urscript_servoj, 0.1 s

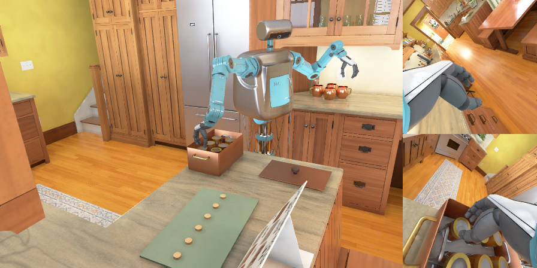R joints -45 116 -26 65 132 -72 146, 157 -703 133, 0 0 -100, -100 3 0, 34, tips 15 22 124, 24 71 125, 6 71 125. L joints -8 61 50 128 69 -102 20, 326 474 323, 0 0 -100, -99 -15 0, 44, tips 15 -18 124, 24 -76 125, 6 -76 126. Torso joints 457. Base. Camera 1279 -1594 735, -73 58 -36, 64 77 -5
servoj([-0.7870, 2.0227, -0.4575, 1.1408, 2.3056, -1.2549, 2.5404]) # right
rq_move(165) # right
set_thumb([0.015, 0.022, 0.124]) # right
set_index([0.024, 0.071, 0.125]) # right
set_middle([0.006, 0.071, 0.125]) # right
servoj([-0.1389, 1.0589, 0.8704, 2.2332, 1.2006, -1.7881, 0.3481]) # left
rq_move(139) # left
set_thumb([0.015, -0.018, 0.124]) # left
set_index([0.024, -0.076, 0.125]) # left
set_middle([0.006, -0.076, 0.126]) # left
set_torso([0.457])
set_base([0.000, 0.000, 0.0000])

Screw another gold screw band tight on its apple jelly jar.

servoj([-0.6448, 2.1327, -0.6494, 1.4469, 2.0651, -0.9341, 2.4261]) # right
servoj([-0.1405, 1.0565, 0.8687, 2.2338, 1.1980, -1.7860, 0.3471]) # left
set_thumb([0.015, -0.017, 0.124]) # left
set_torso([0.458])
set_base([0.000, 0.000, 0.0005])
